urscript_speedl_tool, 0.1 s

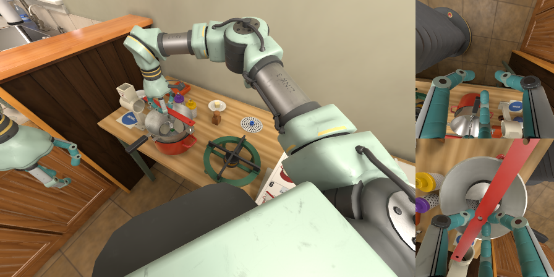R -174 404 459, 3 100 2, -60 3 -80, 20, tips 0 -29 147, 12 7 144, -8 8 144. L -374 354 166, 0 100 0, -99 0 -13, 43, tips 0 30 146, 25 -15 146, -26 -15 147. Base. Head -24 52. Camera 604, 0 79 61, 100 0 0

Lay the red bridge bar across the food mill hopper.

speedl(in_tool([-0.003, 0.004, 0.014, 0.11, 0.02, 0.07]), a=5) # right
rq_move(247) # right
set_thumb([0.000, 0.000, 0.000]) # right
set_index([0.000, 0.000, 0.000]) # right
set_middle([0.000, 0.000, 0.000]) # right
speedl(in_tool([0.000, 0.003, 0.001, 0.00, 0.00, 0.00]), a=5) # left
rq_move(178) # left
set_thumb([0.000, 0.000, 0.000]) # left
set_index([0.000, 0.000, 0.000]) # left
set_middle([0.000, 0.000, 0.000]) # left
set_base([0.000, 0.000, 0.00])
set_head([0.00, 0.00])
